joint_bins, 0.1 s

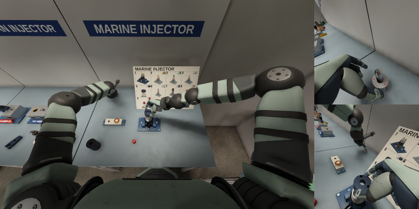R joints 113 24 47 113 5 7 -23, 444 54 161, -29 51 -81, 87 49 -1, 23, tips 12 13 104, 12 60 105, 5 38 53, -8 36 47. L joints 90 27 53 58 47 28 36, 683 349 49, 53 -12 -84, -21 -98 1, 42, tips 13 -2 104, 13 -77 105, 5 -37 62, -8 -34 55. Torso joints 774. Base. Head 0 54. Camera 129 2 677, 58 0 -82, 0 -100 0

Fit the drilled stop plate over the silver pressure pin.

128 127 127 128 127 128 128 25 128 128 128 128 128 128 128 128 128 128 128 128 128 128 128 128 128 128 128 135 128 128 128 128 128 128 128 128 128 128 128 128 128 128 128 128 128 128
